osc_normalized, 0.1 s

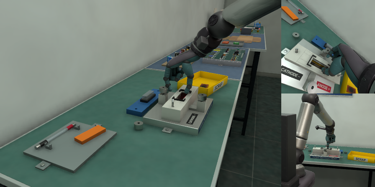R 607 -41 81, 0 0 -100, 98 19 0, 28, tips 15 14 124, 17 69 125, 6 44 74, -10 40 66, -21 39 60. Camera 269 613 346, 56 -75 -36, -80 -60 0

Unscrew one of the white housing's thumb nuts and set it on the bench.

[0.025, 0.027, 0.000, 0.000, 0.000, 0.000, 0.36, 0.000, 0.000, 0.000, -0.003, 0.013, -0.001, 0.000, 0.000, 0.000, 0.000, 0.000, 0.000, 0.000, 0.000, 0.000]
